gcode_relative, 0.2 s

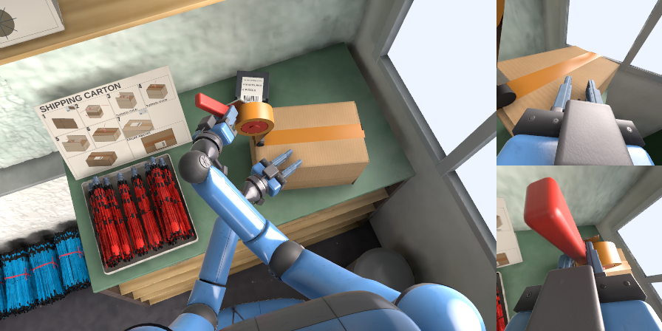R 654 44 403, 80 -40 -44, -11 -82 56, 27. L 566 -130 244, 53 -83 -14, -84 -54 0, 30. Base. Camera 104 64 1416, 37 -5 -93, -14 -99 0

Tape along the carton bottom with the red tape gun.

T1 G91 G1 X1.6 Y36.9 Z-16.2 A-8.6 B0.1 C-0.3 S0.0
